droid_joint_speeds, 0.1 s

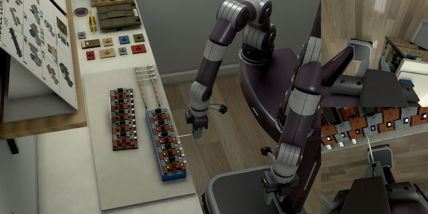R joints -38 25 33 95 0 26 39, 358 40 51, 1 0 -100, -2 -100 0, 11. L joints 55 2 27 120 0 31 34, 221 419 144, 0 -1 -100, 100 -1 0, 30. Torso joints 728. Base. Camera 721 1076 1331, -15 -68 -72, -98 21 0

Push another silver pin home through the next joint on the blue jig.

[0.18, 0.27, -0.16, -0.34, 0.01, 0.23, -0.19, 1.00, 0.00, 0.00, 0.00, 0.00, 0.00, 0.00, 0.00, 0.68, 0.000, 0.000, 0.000, 0.00]
